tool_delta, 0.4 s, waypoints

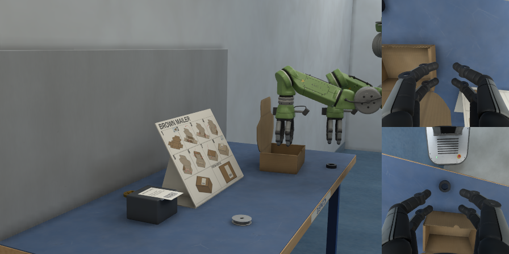R 606 385 1966, 0 100 0, -21 0 -98, 55, tips 19 -35 147, 18 36 147, -18 35 146, -18 -35 147. L 372 368 1832, 0 100 0, -37 0 -93, 27, tips 18 22 147, 18 -21 147, -18 -21 147, -18 21 147. Base. Camera 1350, 0 17 99, 100 0 0

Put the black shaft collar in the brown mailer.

R502499534500500500498t500502500i500498500m500498500r500503500 L500500500501500500501t500500500i500500500m500500500r500500500 B500500500
